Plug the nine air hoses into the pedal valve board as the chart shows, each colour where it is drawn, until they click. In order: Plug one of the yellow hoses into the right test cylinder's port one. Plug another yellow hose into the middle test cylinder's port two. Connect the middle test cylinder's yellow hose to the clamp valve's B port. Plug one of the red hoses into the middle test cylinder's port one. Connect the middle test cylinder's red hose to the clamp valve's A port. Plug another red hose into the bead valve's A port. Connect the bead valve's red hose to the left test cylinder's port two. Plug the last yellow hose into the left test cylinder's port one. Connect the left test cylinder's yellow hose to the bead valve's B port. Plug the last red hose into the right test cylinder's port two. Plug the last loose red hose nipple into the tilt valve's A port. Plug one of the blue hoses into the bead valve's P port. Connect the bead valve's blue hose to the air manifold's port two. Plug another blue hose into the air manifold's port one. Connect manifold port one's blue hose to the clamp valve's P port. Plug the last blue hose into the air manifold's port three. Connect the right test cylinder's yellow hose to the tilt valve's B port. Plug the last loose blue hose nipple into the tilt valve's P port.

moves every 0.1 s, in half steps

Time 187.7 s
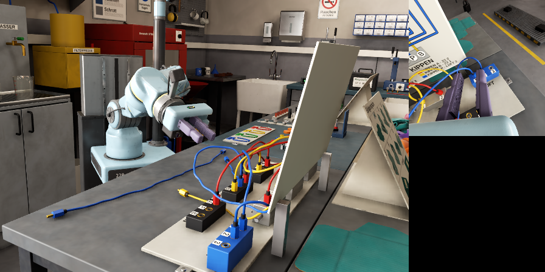C514 R499547415561536429424501435022e477533532

R424484577511466513500e474442518
R434500576515448522500e447458492
R451506574517436527500e430478469
R466510570515430531500
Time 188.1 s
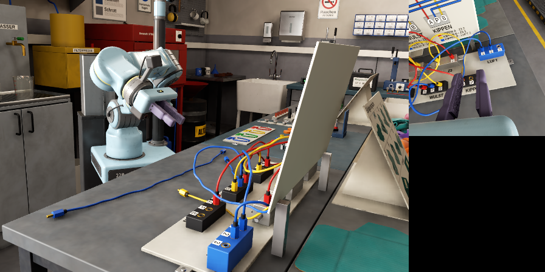C514 R486545432575551458451499413022e468523532

R475512571512430532500
R484514571510430533500
R492516569504432534500
R501518564500432534500e477512483
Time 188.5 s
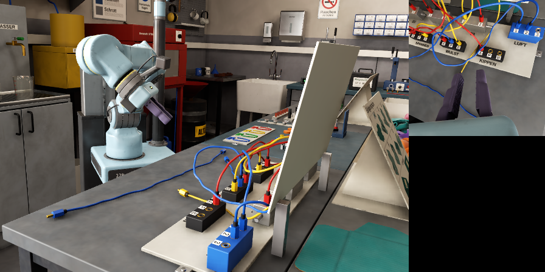C514 R482547447571570499500499400022e457522527

R510518562495432534500e492512489
R515522560491430534500e504506497
R519522562486426534500
R519522561480424532500
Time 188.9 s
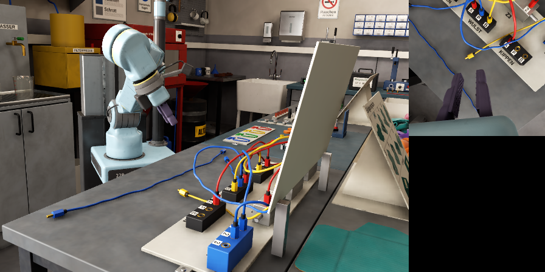C514 R485551460545586525549499413022e458522528

R520522559475422530500
R521522557472422526500
R524522552470422522500
R525522550467420519500
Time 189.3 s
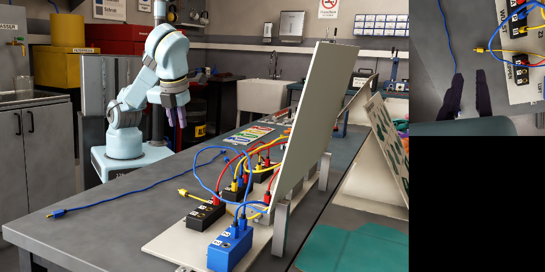C514 R489555471517596524585499447022e470514541

R529520547463420514500e553446599
R530520541461424509500e541446602
R534520539461424501500e520444597
R535518537463424496500
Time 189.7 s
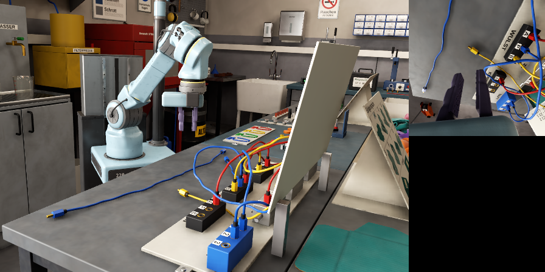C514 R495560481501600499599499510022e478502562

R537518541464424492500
R538520543465424485500
R534518546468424480500
R532518549469424477500
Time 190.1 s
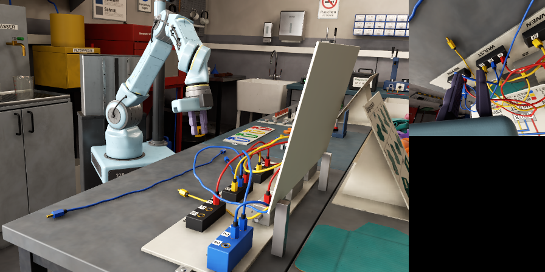C514 R503564491518596479578499563022e469490575

R530518557479422480500
R527518563489420487500
R527520563495418493500
R526522566497416496500e484500484
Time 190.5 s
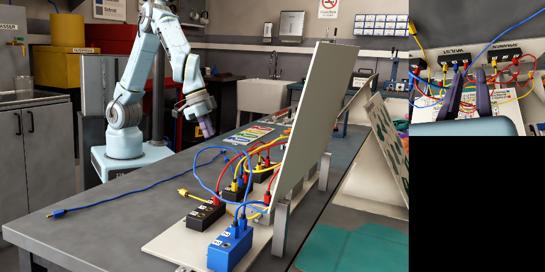C514 R509568504539591488529500596022e457484575

R525522568500414500500
R524522570500414500500
R521522566500414500500
R521524566500414500500
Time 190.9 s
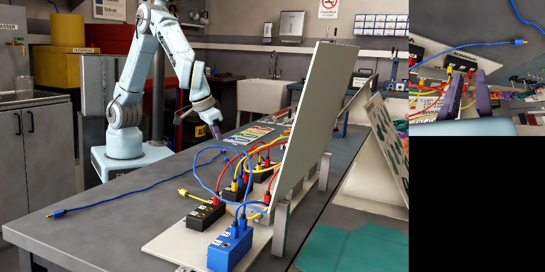C514 R514573519539591514465501594022e457485572

R524524565500414500500
R522522564500416500500
R522526564500416500500
R521530562500416500500e537524486
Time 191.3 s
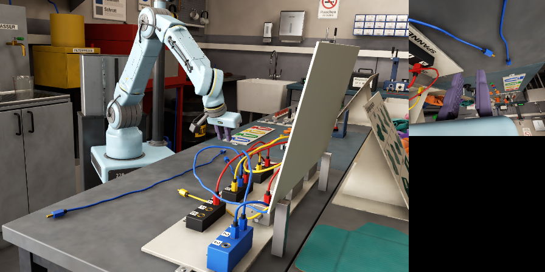C514 R519578533523591534416501554022e460489567

R520540556500416500500
R516550550499414502500
R509554534499434502500
R503552520500460500500e521528470
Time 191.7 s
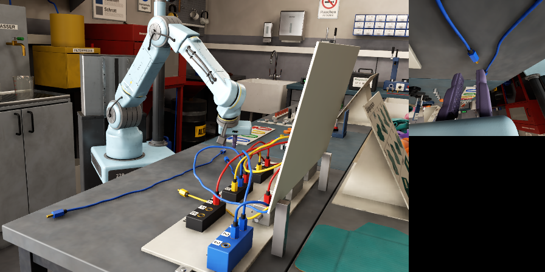C514 R522588543499591540400500498022e469495563

R500536509500482500500e505518473
R500514500e500508487
R499502502500500500500e501502498
R500500500
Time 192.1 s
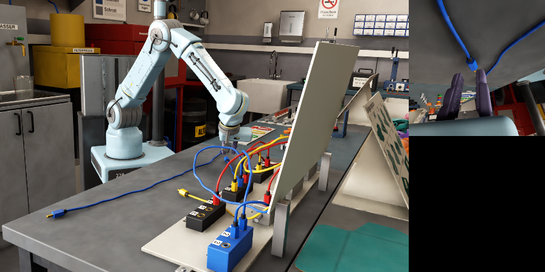C514 R522593545495591540401500489022e470497560

hold
R500516509509498500500e500512479
R496538520520496502500e497530451
R494544519517498502500e495534450
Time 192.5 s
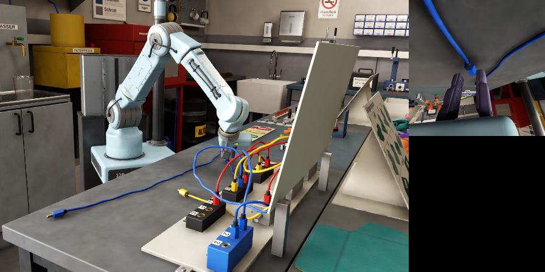C514 R522598547494587548401500488022e470501555

R498530512e497522469
R501514507
R504506502
hold
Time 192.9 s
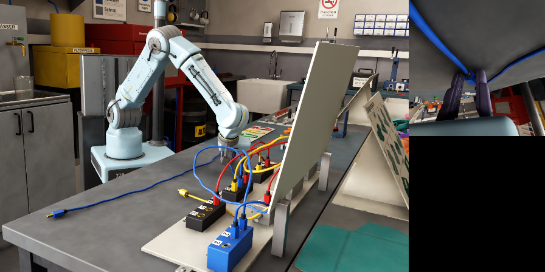C514 R522601548494587549401500488022e470503551

hold
R500500500500500500479
hold
hold
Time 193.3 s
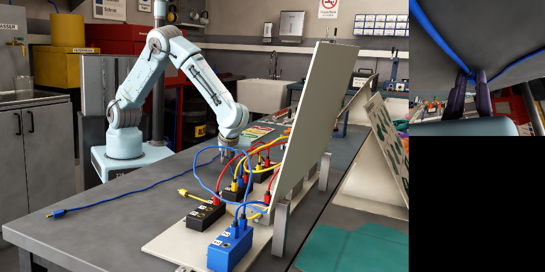C514 R522601548494587549401500488016e470504551

hold
hold
hold
R502474492496498500500
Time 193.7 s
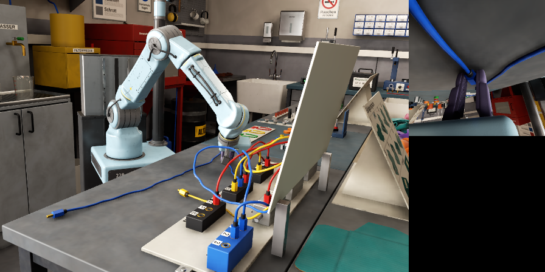C514 R522601548494587549401500487015e470504551

R504446484489494499500
R504430480475486496500
R506426476461480492500
R507424474454476489500
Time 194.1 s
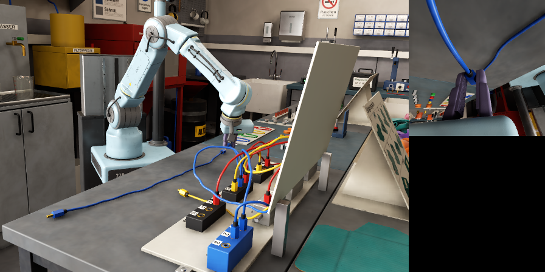C514 R523586543494596528403501476015e466495560

R508428473452476488500
R511430467453476486500
R512430465453476481500
R512430461454476480500
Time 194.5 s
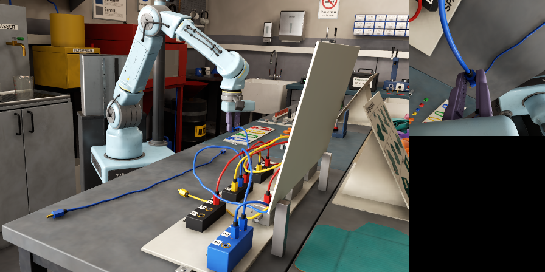C514 R526570536504600493409501459015e459486573

R514434462457476479500
R518434458456476476500
R519436456457476474500
R523440453460476474500
